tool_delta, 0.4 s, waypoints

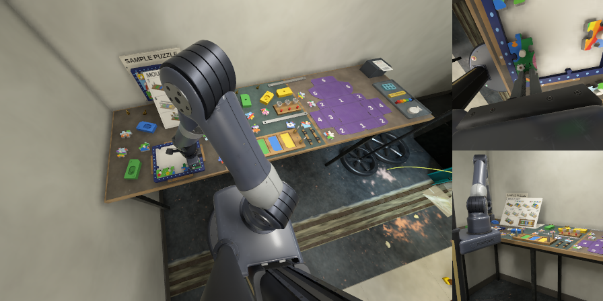R -151 698 295, 1 100 0, -33 0 94, 10. Base. Camera 732, 0 88 47, 100 0 0

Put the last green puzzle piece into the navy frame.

R500500501500500500516
